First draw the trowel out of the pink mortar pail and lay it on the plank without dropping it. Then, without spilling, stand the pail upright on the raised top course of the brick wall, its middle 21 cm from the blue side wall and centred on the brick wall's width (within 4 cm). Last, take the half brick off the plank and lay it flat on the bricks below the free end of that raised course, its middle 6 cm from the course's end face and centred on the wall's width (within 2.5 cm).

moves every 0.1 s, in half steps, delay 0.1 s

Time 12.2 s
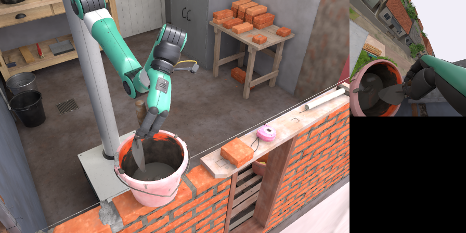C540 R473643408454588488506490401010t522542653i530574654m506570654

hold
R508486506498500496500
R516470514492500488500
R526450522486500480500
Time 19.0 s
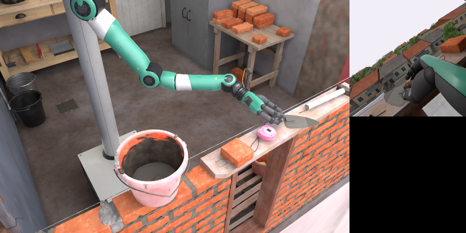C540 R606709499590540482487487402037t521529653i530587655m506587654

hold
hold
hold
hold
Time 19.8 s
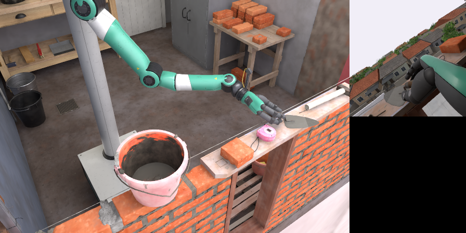C540 R606709499590540482487487402038t521528653i530587655m506587654

hold
R494484502t501498500i500503500m500503500
R486466502t501496500i500504500m500504500
R470450496498502504500
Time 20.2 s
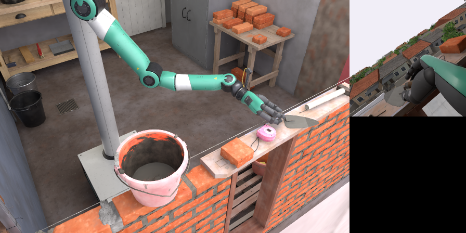C540 R605707499590540482487487402040t521528653i530588655m506589654

R454442486496502506500t500498500
R436448473492502510500t500497500i500503500m500502500
R422456463490504514500
R416460459488506514500
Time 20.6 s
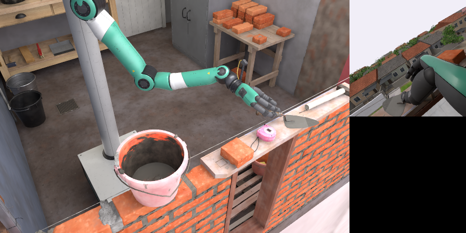C540 R595697496588544480486483402046t522525653i530591655m506592654

R416462459488506514500
R416464457488506516500
R414464457488506516500
R414464457488506516500
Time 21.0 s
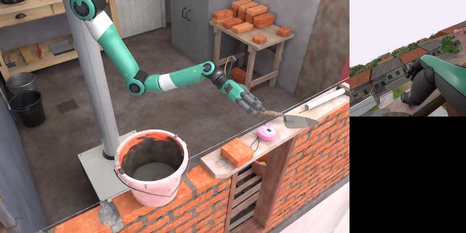C540 R573688485580552472485472405050t521523653i530593655m506593654

R414462457488506516500
R416462457488506514500
R416464457488506514500
R416464459488506516500
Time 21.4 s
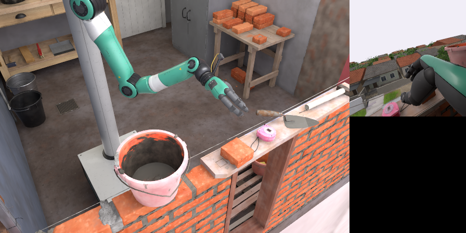C540 R554680476573558464485462409050t522523653i530593655m506593654

R416462457488506516500
R416464457488506516500
R416466459490506518500
R416466459492506518500
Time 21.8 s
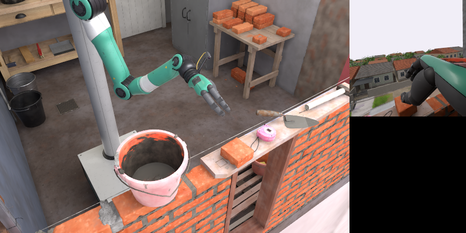C540 R534672466564563456487452413050t522523653i530593655m506593654

R414468457492506520500
R414472457492506522500
R414472457494504522500
R414474457496504522500
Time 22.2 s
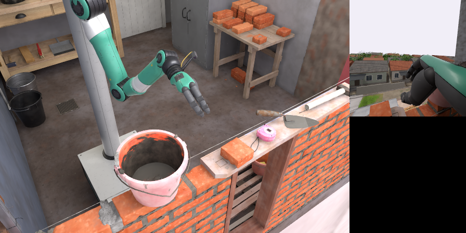C540 R517666458553569451491447416050t522523653i530593655m506593654

R414474455496506524500
R414478455496506526500
R414480457498506528500
R414480455500506528500
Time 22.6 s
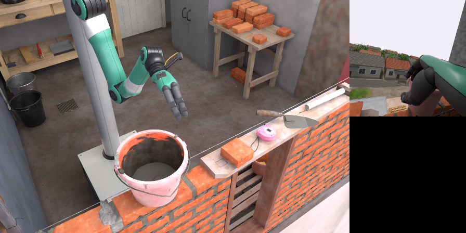C540 R494661446536577447500443418050t522523653i530593655m506593654

R414482455500506528500
R416486457502506528500
R424488461502506528500
R444490469502504522500
